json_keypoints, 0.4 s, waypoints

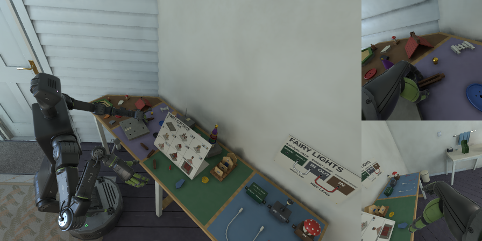R 347 -482 1198, 76 0 -64, 0 -100 -1, 96, tips 15 -12 123, 21 106 124, 4 106 125, -13 107 122, -28 104 102. L 638 207 817, 38 -4 -92, -9 -100 0, 20, tips 15 -23 124, 15 -71 125, 6 -44 74, -10 -40 66, -21 -39 60. Base. Camera 188 -1026 2102, 39 60 -70, 87 -49 7
{"right": {"points": [255.0, -482.8, 1275.3, 346.9, -424.2, 1198.6, 346.6, -540.2, 1197.3], "thumb": [14.9, -12.0, 123.1], "index": [21.1, 105.7, 124.2], "middle": [3.9, 106.3, 125.3], "ring": [-12.5, 106.7, 121.6], "little": [-28.1, 104.4, 102.2]}, "left": {"points": [592.7, 211.4, 927.8, 636.5, 187.2, 816.9, 640.0, 226.7, 816.8], "thumb": [15.0, -22.7, 124.4], "index": [15.2, -71.1, 125.5], "middle": [6.4, -43.6, 74.3], "ring": [-10.0, -40.1, 66.2], "little": [-21.3, -39.2, 59.7]}, "base": [0.0, 0.0, 0.000]}

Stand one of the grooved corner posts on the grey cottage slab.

{"right": {"points": [255.2, -482.9, 1275.1, 347.2, -424.3, 1198.5, 346.9, -540.3, 1197.3]}, "left": {"points": [592.0, 210.7, 927.9, 637.0, 191.3, 817.3, 639.8, 222.5, 817.3], "thumb": [15.1, -28.7, 124.4], "index": [15.3, -66.2, 125.5], "middle": [6.6, -43.6, 74.6], "ring": [-10.1, -40.2, 65.8], "little": [-20.6, -39.2, 59.7]}, "base": [-0.2, -0.4, -0.001]}
